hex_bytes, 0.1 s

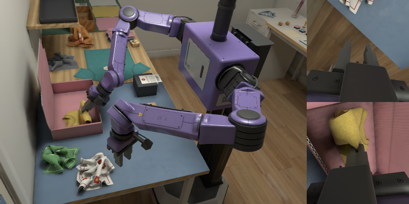R -259 818 888, -64 74 -19, -71 -67 -22, 4. L -51 718 543, 0 100 1, 65 0 76, 30. Base. Camera 896, 5 64 76, 100 -7 0

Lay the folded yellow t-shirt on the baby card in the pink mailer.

7FF7E082E869805802FFF800800800800800800AEF800800800
